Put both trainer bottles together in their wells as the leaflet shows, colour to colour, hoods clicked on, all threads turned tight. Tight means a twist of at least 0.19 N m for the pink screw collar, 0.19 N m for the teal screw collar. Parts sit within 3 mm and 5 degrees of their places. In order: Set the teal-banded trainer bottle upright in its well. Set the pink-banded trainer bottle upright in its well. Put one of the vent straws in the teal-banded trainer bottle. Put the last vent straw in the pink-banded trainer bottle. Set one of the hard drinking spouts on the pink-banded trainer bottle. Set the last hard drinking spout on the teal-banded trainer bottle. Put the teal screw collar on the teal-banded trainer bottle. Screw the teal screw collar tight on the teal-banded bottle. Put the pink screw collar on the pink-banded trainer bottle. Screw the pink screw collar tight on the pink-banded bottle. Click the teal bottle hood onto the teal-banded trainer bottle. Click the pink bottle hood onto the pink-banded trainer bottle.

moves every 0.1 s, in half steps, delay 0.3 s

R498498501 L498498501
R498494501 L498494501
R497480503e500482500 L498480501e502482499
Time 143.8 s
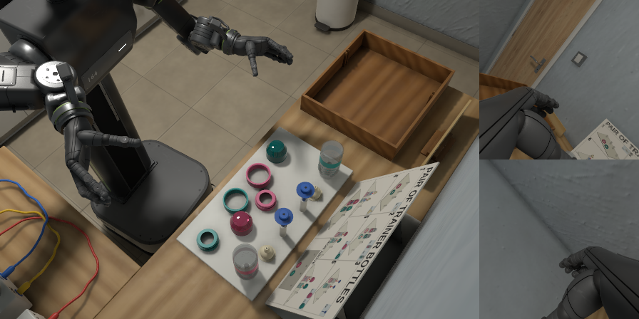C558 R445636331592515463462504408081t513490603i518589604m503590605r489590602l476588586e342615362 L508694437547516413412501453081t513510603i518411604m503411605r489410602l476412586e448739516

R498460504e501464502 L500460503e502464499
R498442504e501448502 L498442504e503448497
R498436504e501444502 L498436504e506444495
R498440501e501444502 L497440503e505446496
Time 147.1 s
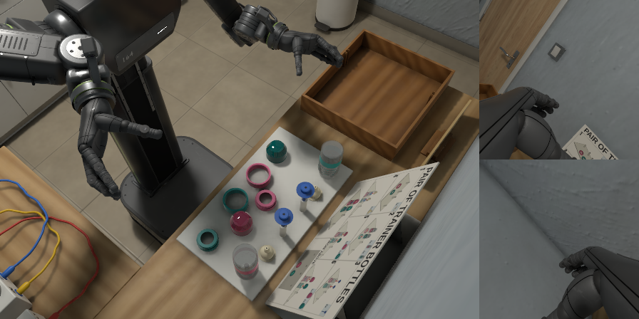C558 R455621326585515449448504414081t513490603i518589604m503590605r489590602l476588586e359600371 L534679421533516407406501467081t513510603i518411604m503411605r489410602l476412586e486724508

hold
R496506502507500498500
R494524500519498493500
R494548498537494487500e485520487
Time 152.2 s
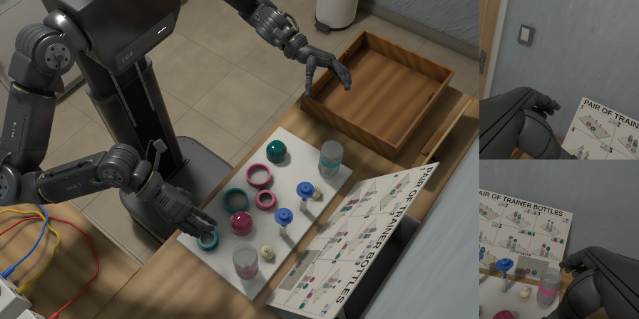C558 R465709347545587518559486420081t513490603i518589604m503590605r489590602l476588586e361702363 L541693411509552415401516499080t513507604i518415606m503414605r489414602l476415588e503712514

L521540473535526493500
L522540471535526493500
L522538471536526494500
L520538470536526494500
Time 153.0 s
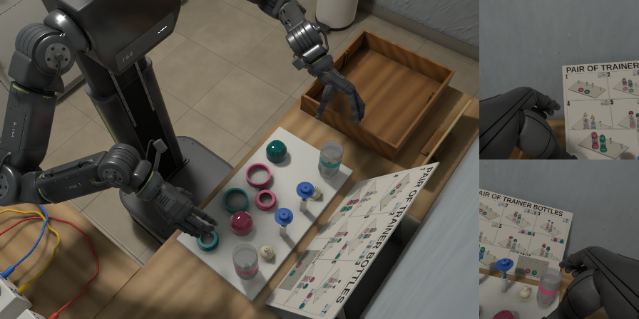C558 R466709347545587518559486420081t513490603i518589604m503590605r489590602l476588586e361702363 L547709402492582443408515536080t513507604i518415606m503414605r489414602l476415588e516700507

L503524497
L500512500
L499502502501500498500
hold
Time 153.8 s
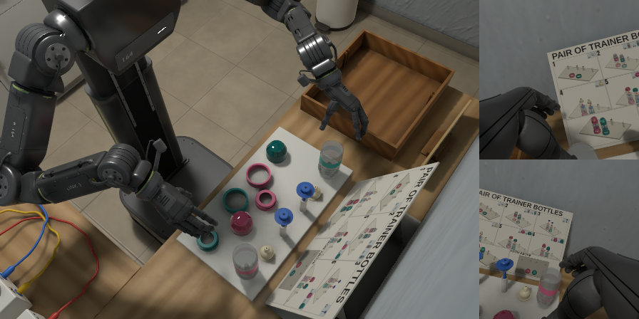C558 R465709347545587518559486420081t513490603i518589604m503590605r489590602l476588586e361701363 L549715400490587451411514544080t513507604i518415606m503414605r489414602l476415588e517699504

L484524497
L484540497
L489556498
L493564499
L497564503e487518502
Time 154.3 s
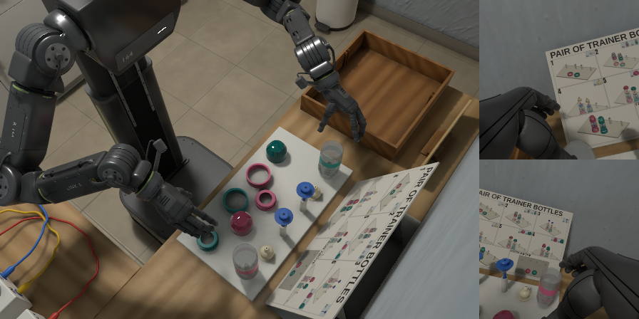C558 R465709347545587518559486420081t513490603i518589604m503590605r489590602l476588586e361701363 L547717399490587451411514543080t513507604i518415606m503414605r489414602l476415588e515701504

L497558503e489514501
L499546504
L499534502
hold
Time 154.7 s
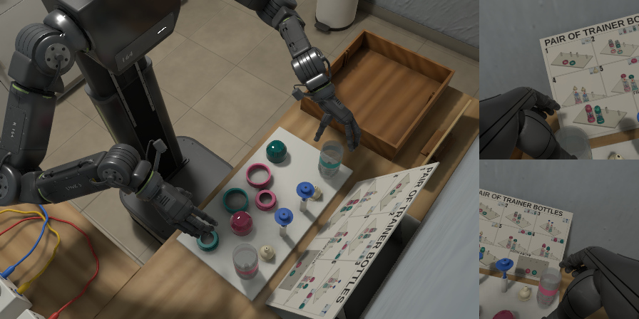C558 R465709347545587518559486420081t513490603i518589604m503590605r489590602l476588586e361702363 L546728399490587451411514544080t513507604i518415606m503414605r489414602l476415588e513705504

L499508502
hold
Lt500497500m500502500r500503500l500502501
Lt500494500i500503500m500504500r500505500l500504502
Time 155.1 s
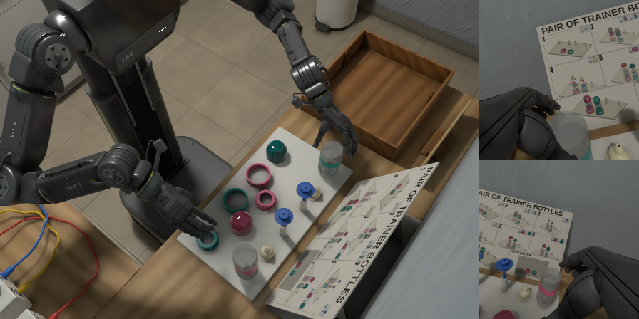C558 R465709347545587518559486420081t513490603i518589604m503590605r489590602l476588586e361702363 L546734399490587451411514543080t513507604i518415606m503414605r489414602l476415588e511706504

Lm500504500r500505500
Lt500495500i500503500m500505500r500505500l500503501
Lt500495500i500503500m500505500r500505500l500504502
Lt500494500i500504500m500505500r500505500
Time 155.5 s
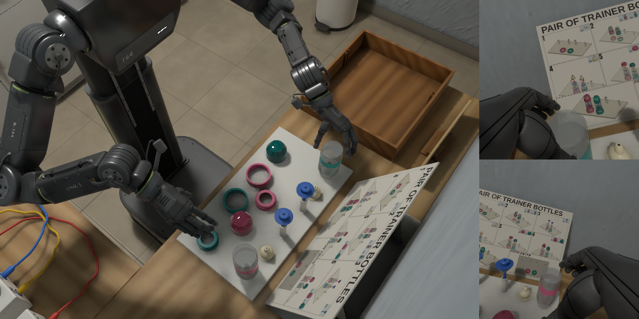C558 R465709347545587518559486420081t513490603i518589604m503590605r489590602l476588586e361702363 L546734399490587451411514543074t513503605i518417606m503417605r490417602l476418589e511706504

Lt500495500m500505500r500505500l501505502
Lt500495500i500503500m500505500r500505500l501505502
Lt500495500i500503500m500505500r500505500
Lt500495500m500505500r500505500l500505500
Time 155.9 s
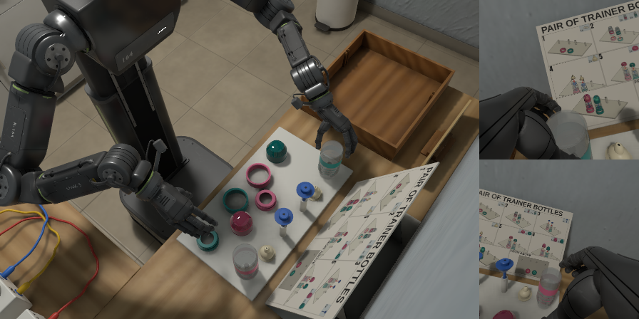C558 R465709347545587518559486420081t513490603i518589604m503590605r489590602l476588586e361702363 L546734399490587451411514543061t513496604i518422606m503423605r490424602l476422591e511706504

Lt500495500i500503500m500505500r500505500
Lt500501500i500503500m500500499r500505500
Lt500499500i500498500r500502500l500501500
Lt500489499i500503500m500503499r500499500l500499500
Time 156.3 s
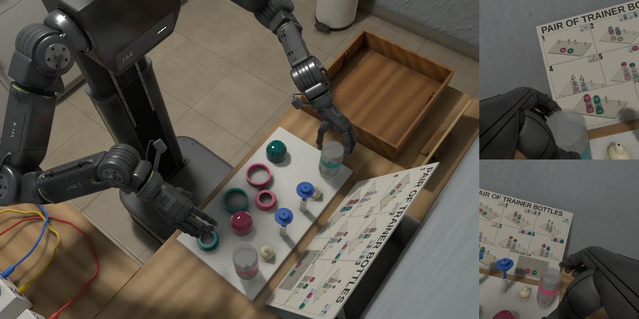C558 R465709347545587518559486420081t513490603i518589604m503590605r489590602l476588586e361702363 L546734399490587451411514543055t513493604i518424606m503427606r490429602l477429592e511706504

Lt501477497i500508500m500506500
Lt502471495i500514500m500509500
R500498503501500498500t500502501i500498501m500497500r500497500l500498501 L499494502t502474495m500510499
R502498504508502494500t500505501i500495501m500495500r500495500l500497502 L499474502t502474495i499516499m500512498r500502500l500502500
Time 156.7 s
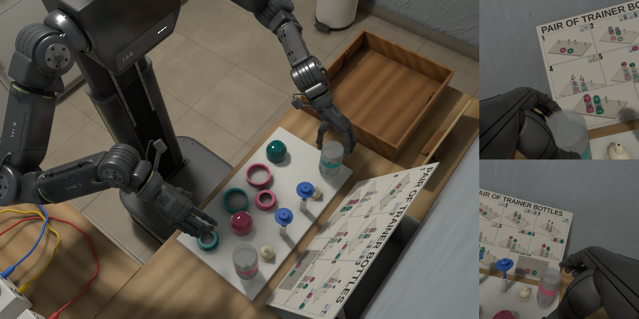C558 R465709347545587518559486420081t513490603i518589604m503590605r489590602l476588586e361702363 L546734399490587451411514543053t513491604i518425606m503427605r490431602l477429592e511706504

R505496507516502490500t500504501m500495500r500495500 L499450502i499517499
R507494511526502482500t500505500i500495500m500495500r500495500 L496426502497500503500
R510492513532502478500t500505500i500495500m500495500r500495500l500497502 L493414502495500506500t501473494i500515499
R511494515536502473500t500503500i500499500m500499500l500496502 L487420502490498512500
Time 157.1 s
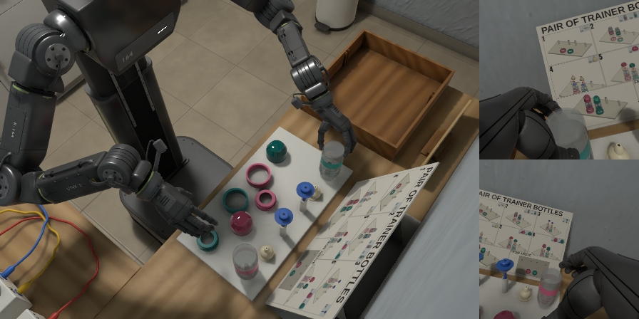C558 R466709347547586520558487420080t513493604i518585605m503586605r490586602l476586587e361702364 L546732399490587451411514543051t513490605i518425606m503427605r490432602l477430592e512705504

R513492516539502473500t500512501i500494501m500496500 L480434502483498517500
R513494516539504473500t500504500i500498500m500499500r500499500 L472456499475498523500
R514494517539504473500t500513501i500493501m500496500 L466472500471498528500
R514494517539504473500t500495499i500502499m500499500 L463482500467498532500e483516523
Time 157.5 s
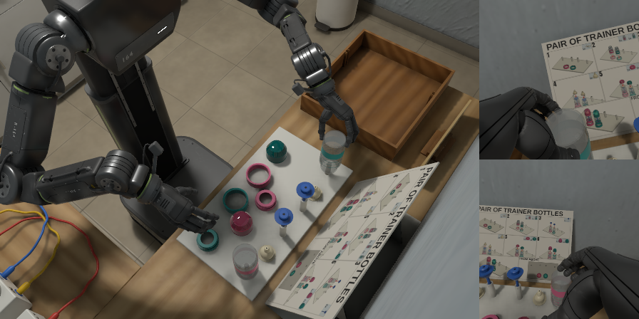C558 R468707350559572537556496417070t513499605i518581606m503582605r490581602l476582589e360705367 L544717399486584447410511542051t513490605i518425605m503428605r490433602l477431592e515702504

R513494519540502471500 L460484500467498532500
R513494519540502471500t500492499 L460486500467498532500
R513494519540502471500i500501500 L460486500467496532500
R514494517538504472500 L462488499467496532500
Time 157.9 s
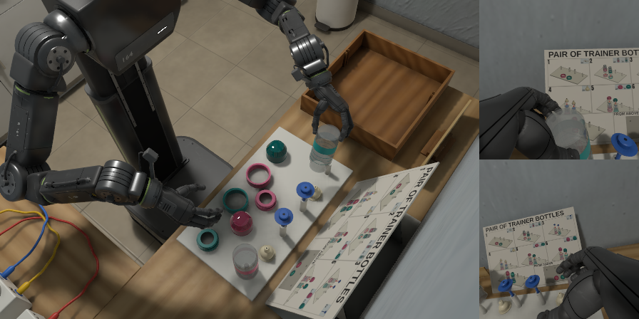C558 R471706353568554549555506417061t513505605i518577606m503579605r490580602l476581589e361710372 L539713398475571435408504540051t513490605i518425605m503428605r490433602l477431592e512705508

R514494517538504472500 L460488497466496534500
R514496517539504473500 L459486496464498533500
R514496520539502473500 L459488496466498531500
R514496520539502473500 L457488498467498532500
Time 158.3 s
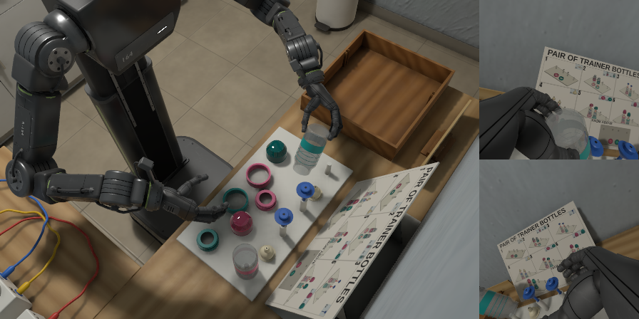C558 R474704356577526558555517419068t513499604i518579605m503579605r490580602l476581589e362715378 L531710397463549421408492538051t513490605i518425605m503428605r490433602l477431592e507710511

R514496520539502473500 L459488496467498532500
R514496520540504471500 L459488496467498532500
R516496521540504471500 L459486496467496532500
R516496521539504473500 L457486498467496532500
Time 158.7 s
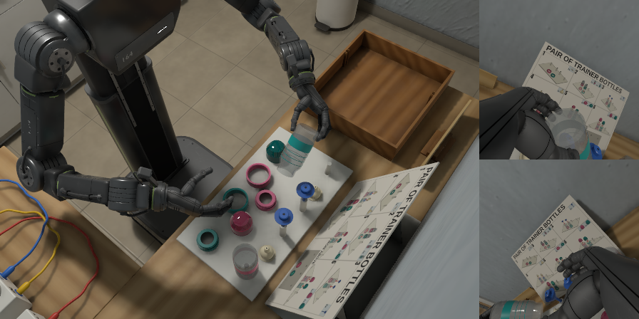C558 R477703359580500560558527423068t513499604i518579605m503579605r490580602l476581589e364720384 L524708396458524413410482539051t512490605i518425605m503428605r490433602l477431592e499715512

R514494520536502473500 L457486498467496532500
R514496517532502478500 L459488496466498531500
R511496515527502481500 L457488495466498531500
R508498509518502489500 L459488496467498532500
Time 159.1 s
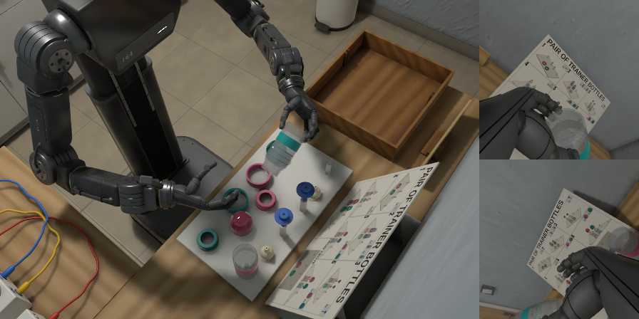C558 R480701363579473555562534429068t513499604i518579605m503579605r490580602l476581589e369725393 L517705395457499410413473541051t512490605i518425605m503428605r490433602l477431592e490721512

L459488496468496531500
L463488497471498528500
L469490497476498522500
L479494497485500514500
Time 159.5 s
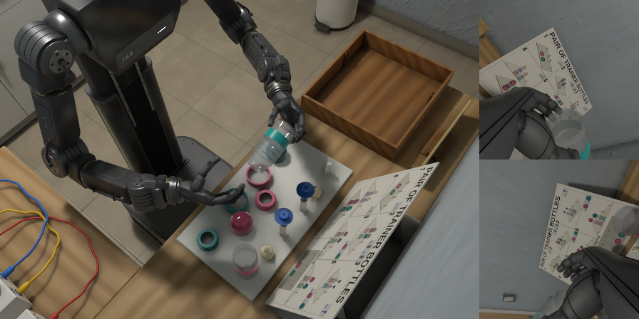C558 R482700364576460550564538433068t513499604i518579605m503579605r490580602l476581589e372727398 L511702394461476411417467546051t512490605i518425605m503428605r490433602l477431592e481726510

Lt502473494i498516499m502512498
hold
hold
hold
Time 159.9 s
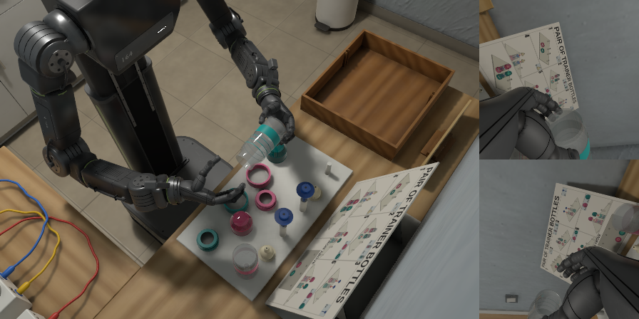C558 R481700364576459550564538433068t513499604i518579605m503579605r490580602l476581589e372727398 L506700393465460415421463549051t512490605i518425605m503428605r490433602l477431592e476728509

hold
hold
L497498503
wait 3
R508498512498498499500
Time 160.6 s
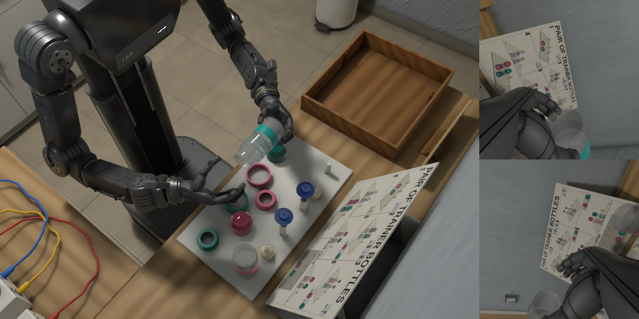C558 R482700364576460550564538433068t513499604i518579605m503579605r490580602l476581589e372727398 L506700393465460415421463549051t512490605i517425605m504428605r490433602l477431592e475728509

R517496523498496499500 L499498502
R528494535
R533494539
R530496536500498500500
R522498529
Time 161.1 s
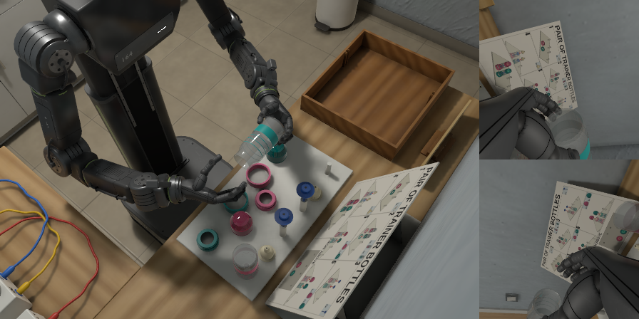C558 R483700366576459551565537434068t513499604i518579605m503579605r490580602l476581589e373728398 L506700393465461415421463549051t512490605i517425605m504428605r490433602l477431592e475728509

R511498518
R505498510
R500498503
Rt500504500i500497500m500497500r500497500l500499501 L499498502
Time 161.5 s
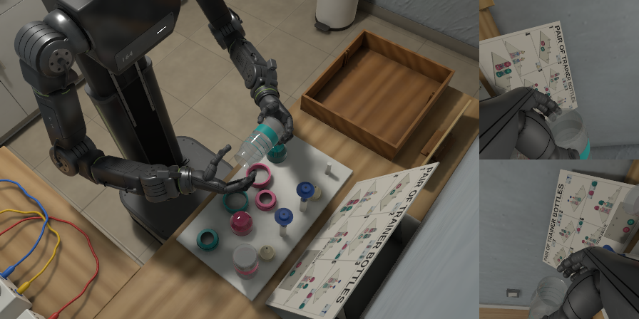C558 R488700372575459552566537435068t513499604i518579605m503579605r490580602l476581589e376728399 L506700394465460415421463549051t512490605i517425605m504428605r490433602l477431592e475728509

Rt500506500i500495500m500495500r500495500l500497501
Rt500506500i500495500m500495500r500495500l500496502
Rt500506500i500495500m500495500r500495500l500494502
Rt500506500i500495500m500495500r500495500l500495501
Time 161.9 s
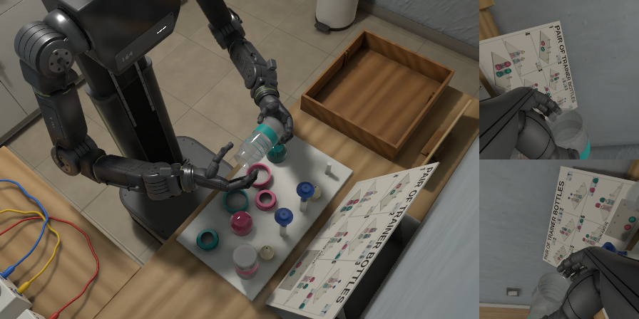C558 R489700372575459552566537435062t513502604i518577605m503577605r490578602l477579590e377729399 L506700394465460415421463549051t512490605i517425605m504428605r490433602l477431592e475728509

Rt500506500i500495500m500495500r500495500l500495500
Rt500505500i500495500m500495500r500495500l500496500
Rt500505500i500495500m500495500r500495500l500496500
Rt500504500i501500500m500495500r500495500l500495500
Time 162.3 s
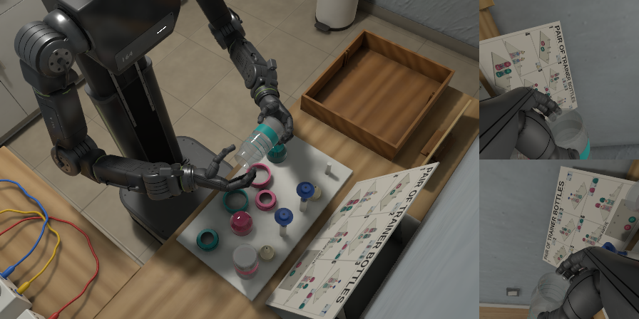C558 R489700372575459552566537435049t513509604i517571605m504571605r490572602l477572592e376728399 L506700394465460415421463549051t513490605i517425605m504428605r490433602l477431592e475728509

Rt500504500i500501500m500495500r500495500
Ri500498500m500499500r500495500l500496500
Rt500513498i499491499m500497499
Rt501523495i499486498m500494498
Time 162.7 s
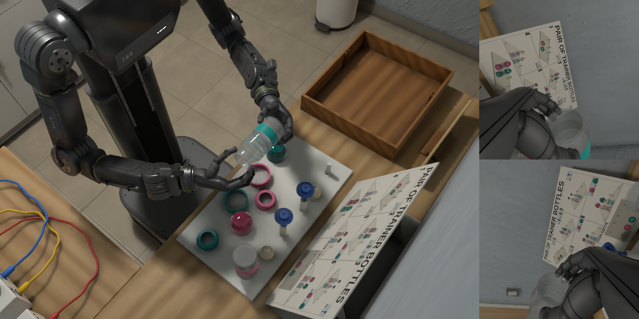C558 R489700372575459552566537435043t513513604i518569605m504566606r490566602l477566592e377728399 L506700394465460415421463549051t513490605i517425605m504428605r490433602l477431592e476728509

Rt502526493i500485498m500492498 L499498502500498500500
Rt502526493i500484498m500490498r500499500l500499500 Lt501479496i500512500m500508499
Rr500498500l500498500 Lt500493499i500504500m500503500
Ri499483497 Lt500501500i500499500m500499500r500499500
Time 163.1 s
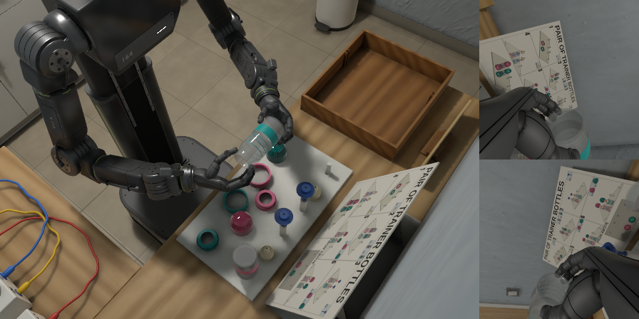C558 R489700372575459552566537435039t512515604i517568605m503566605r490563602l477564592e377728399 L506700394465460415421463549051t513490605i517425605m504428605r490433602l477431592e475728509

Lt500501500i500498500r500498500l500498500
Lt500501500i500498500m501498500r500497500l500497500
Lt500502500i500498500m500498500r500497500
Lt500506500i500495500m500494500r500493500l500494499
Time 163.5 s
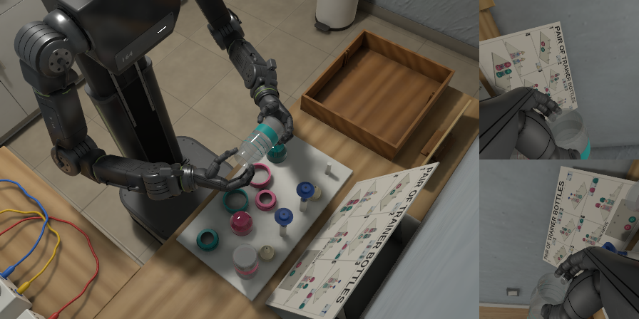C558 R489700372575459552566537435039t512515604i518568605m503566605r490561602l477562592e377728399 L506700394466461415421463549055t513492605i517424605m503426605r490432602l477431592e475728509

Lt500512500i500492500m500490500r500487500l500491498
Lt499510500i500493500
Li500497500m500496500l500495498
L500500506i500502500m500501500l500497499
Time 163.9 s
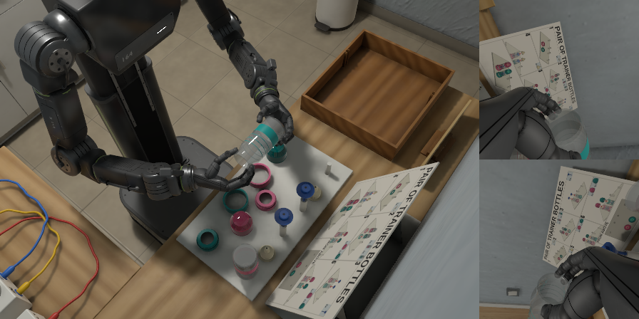C558 R489700372575459552566537435039t512515604i517567605m503566605r490561602l477562592e377728399 L506700394466460415421463549062t513496605i517420605m503422605r490427602l477426591e475728509

R493500496 L510500516i500503500
R489500491497500503500 L524500531500502500500t500499500
R485502487490498505500 L533500541499504502500i500501500
R485504490485496508500 L536500544499506502500t500498500i500502500m500503500r500503500l500501500
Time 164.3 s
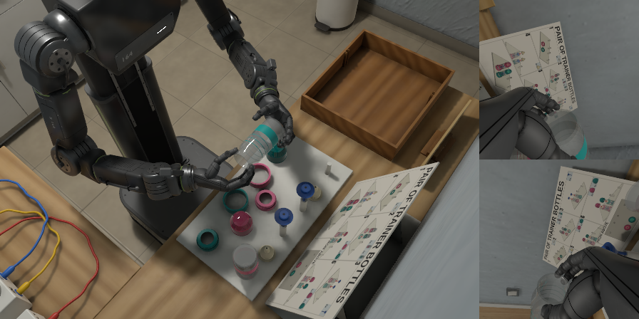C558 R489700372575459552566537435039t512515604i517567605m503566605r490561602l477562592e376728399 L506700394466460415421463549075t513504605i517416605m504417605r490417602l477419590e475728510

R487510494477494512500 L531500540497508500500t500496500m500502500
R489512498470494517500 L528500532497508500500t500487501i500507501m500504500r500502500
R490514502463492518500 L519500521t500496500i500502500m500502500
R490514505461492522500 Lt500502500i501500500m500500501
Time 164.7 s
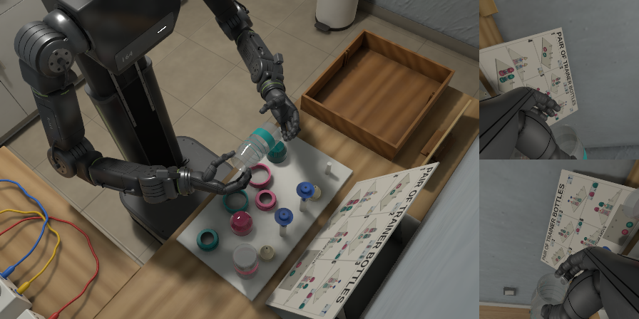C558 R487701370576465555565536433039t512515604i517567605m503566605r490561602l477562592e374727396 L512700400464460416422462551071t513503605i517419605m504419605r490419602l477420590e487721519

R492514506459490520500 Li500498499m500499500
R490514505461490522500
R492514506461490522500
R493514508461492522500
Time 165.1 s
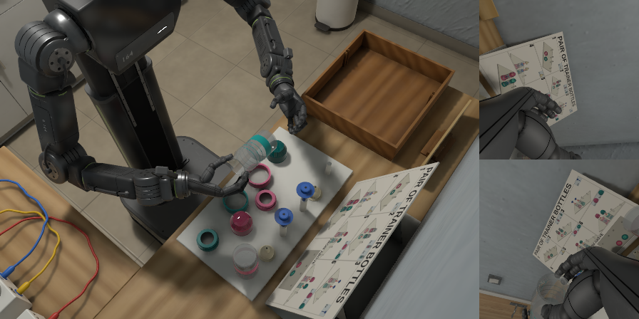C558 R485704371575489565565527429039t512515604i517567605m503566605r490561602l477562592e371724389 L515701403462459417424463554066t513499605i518421605m504420606r490420602l478422591e496714524

R493514508459492520500
R492514509459490520500
R492514509459490523500
R493514508459490523500
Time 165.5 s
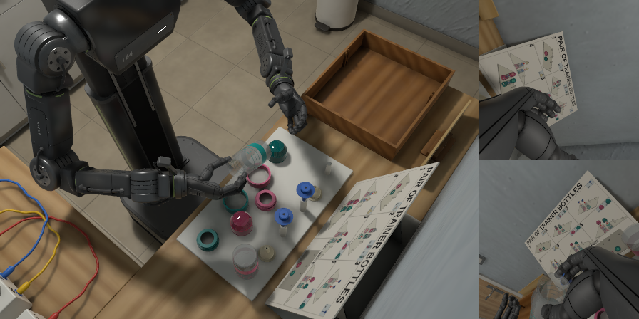C558 R484708372572511568566520427039t512515604i517567605m503566605r490561602l477562592e369721383 L515701403462459417424463554068t513501605i517421605m504420605r490420602l478422590e496714524

R495516509461492522500
R495516509459492520500
R495514512461490522500
R494514510461490522500
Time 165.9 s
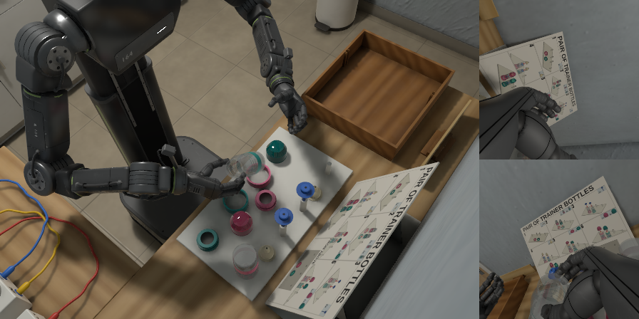C558 R483711373565537566568511427039t512515604i517567605m503566605r490561602l477562592e369718378 L515701403462459417424463554068t513501605i517421605m504420605r490420602l478422590e496714524

R495514512461490522500
R494516510461490522500
R494516510459492520500
R494516510461492522500
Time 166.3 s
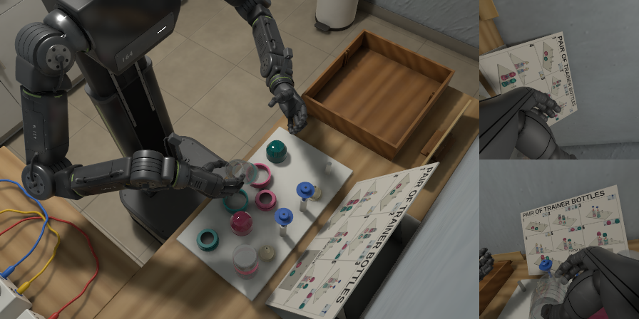C558 R482715374556559558571502429039t512515604i517567605m503566605r490561602l477562592e371715374 L515701403462459417424463554068t513501605i517421605m504420605r490420602l478422590e496714524

R495518512462492520500
R495520512466492518500
R497522510473492513500
R496522507481494510500
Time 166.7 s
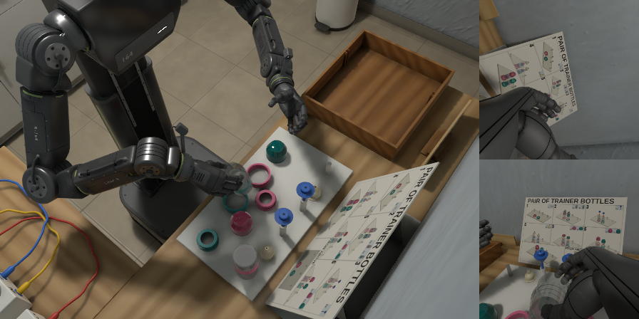C558 R481719375545578544574495433039t512515604i517567605m503566605r490561602l477562592e374714371 L515701403462459417424463554068t513501605i517421605m504420605r490420602l478422590e496714524

R497516503489498507500
hold
R499500502
hold
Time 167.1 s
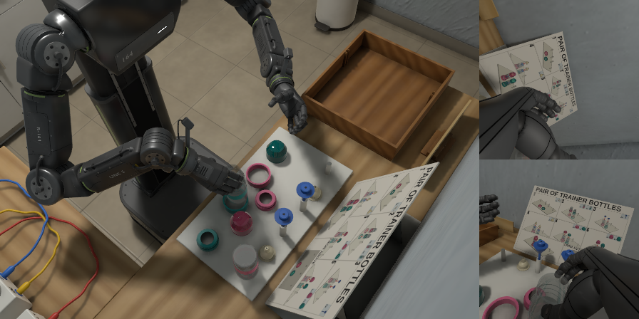C558 R480723376536587533578491438039t512515604i517567605m503566605r490561602l477562592e375714371 L515701403462459417424463554068t513501605i517421605m504420605r490420602l478422590e496714524

hold
R499500502t503526493
R500504500500500503500
R500508500502500504500
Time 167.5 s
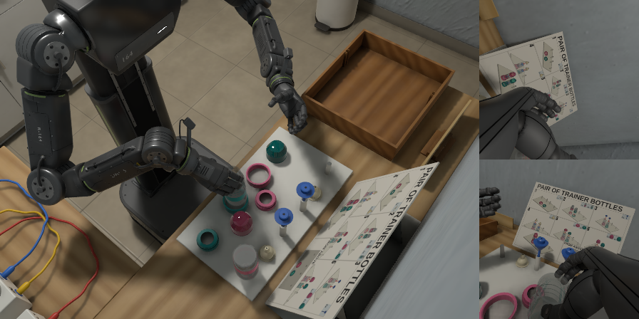C558 R480723376536588532577491437039t512515604i517567605m503566605r490561602l477562592e375714371 L515701403462459417424463554068t513501605i517421605m504420605r490420602l478422590e496714524

R498512499
R497518500500500503500
R497524500
R499528502
R499528502
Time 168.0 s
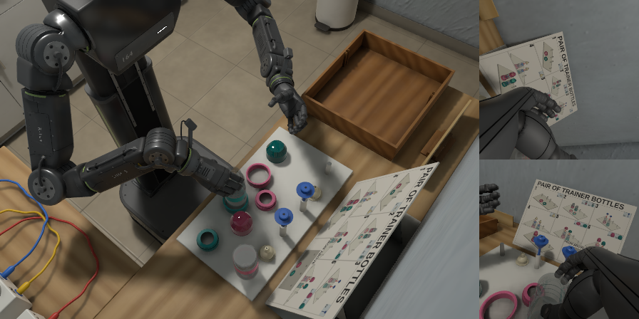C558 R480726376534588532578493437039t513515604i517567605m503566605r490561602l477562592e376714371 L515701403462459417424463554068t513501605i517421605m504420605r490420602l478422590e496714524

R499526502
R499520502t502520495i500488498m501493498
Rt501507499i500496500m500497500
R499504502t500499500i500501500m500501500r500501500l500501500
